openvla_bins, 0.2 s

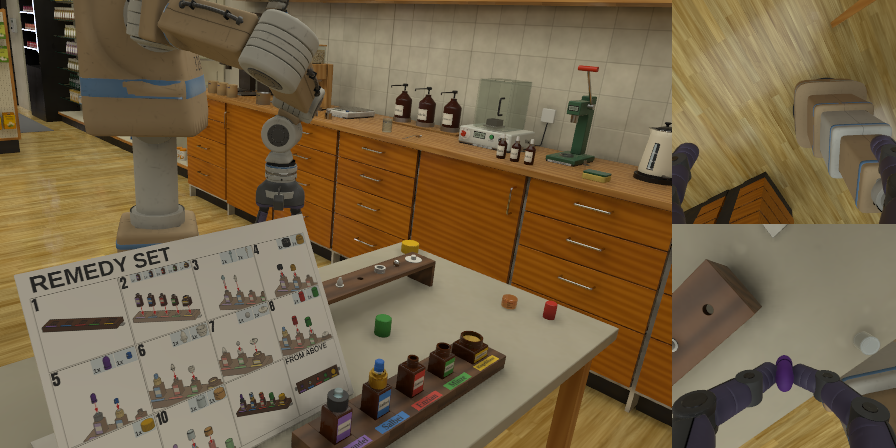R -113 54 1080, -6 94 32, -100 -6 -3, 7, tips 0 -12 145, 0 12 146. L -177 -437 1616, -6 94 32, 29 33 -90, 126, tips 0 75 146, 0 -74 147. Base. Camera 547, 6 -94 -33

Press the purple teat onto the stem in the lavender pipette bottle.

130 130 126 128 128 128 0 128 128 128 128 128 128 130 129 125 128 128 128 255 128 128 128 128 128 128 142 100 146
